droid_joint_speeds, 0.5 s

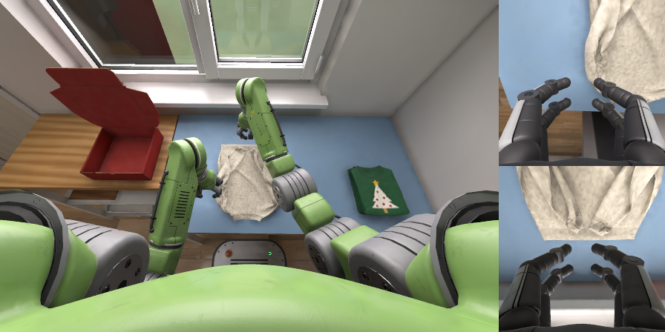R joints -23 14 44 56 127 132 63, 583 -7 120, 17 -1 -99, 0 100 -1, 29, tips 19 -23 147, 18 22 147, -18 22 147, -18 -22 147. L joints -11 -68 93 83 126 139 -133, 328 153 111, 0 0 -100, 0 -100 0, 34, tips 19 25 147, 18 -25 147, -18 -25 146, -18 25 147. Torso joints 674. Base. Head 0 62. Camera 97 1 742, 47 0 -88, 0 -100 0

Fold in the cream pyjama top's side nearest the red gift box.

[-0.12, 0.15, -0.06, -0.17, 0.03, -0.04, 0.15, 0.77, 0.000, 0.000, 0.000, 0.000, 0.000, 0.000, 0.000, 0.000, 0.000, 0.000, 0.000, 0.000, -0.05, 0.13, -0.15, 0.03, -0.03, 0.04, 0.18, 0.73, 0.000, 0.000, 0.000, 0.000, 0.000, 0.000, 0.000, 0.000, 0.000, 0.000, 0.000, 0.000, -0.005, 0.000, 0.000, 0.000, 0.00, 0.00]
